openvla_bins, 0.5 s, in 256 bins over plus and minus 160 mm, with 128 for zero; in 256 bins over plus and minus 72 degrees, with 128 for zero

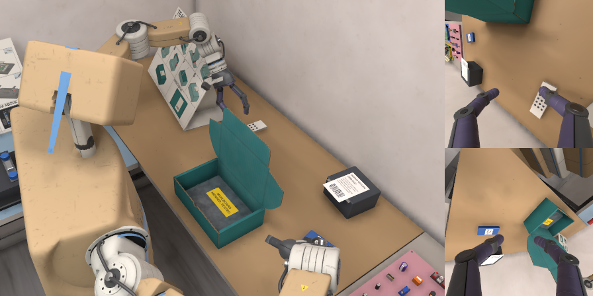R 148 237 998, -11 12 99, -86 -50 -4, 52, tips 0 -35 146, 0 34 147. L 47 -119 1423, 39 89 25, -65 7 76, 69, tips 0 43 146, 0 -42 147. Base. Camera 1019, 3 -73 -68

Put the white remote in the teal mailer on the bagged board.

128 128 128 128 128 128 105 128 128 128 128 128 128 158 127 179 191 137 153 140 128 128 128 128 128 128 128 128 128
